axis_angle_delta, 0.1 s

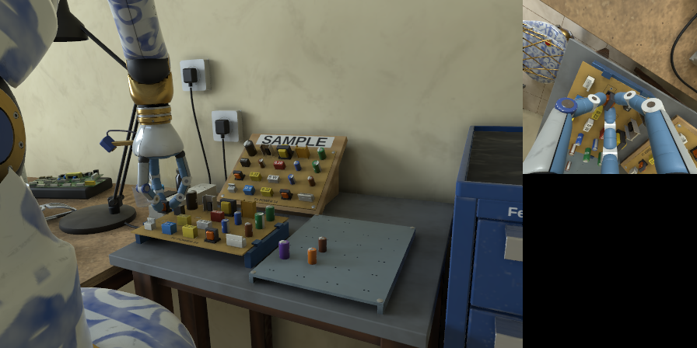R 506 270 55, 0 0 -100, 100 1 0, 14, tips 0 -15 146, 13 8 146, -13 8 146. Base. Camera -13 -245 277, 84 49 -24, 49 -87 -5

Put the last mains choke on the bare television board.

position: 0.0 0.0 -0.5; rotation: 0.90 -0.40 0.14 0.3; gripper: 0.0; thumb: 0.0 0.7 -0.3; index: -0.9 -0.6 -0.5; middle: 0.9 -0.7 -0.5
base: 0.0 0.0 0.0
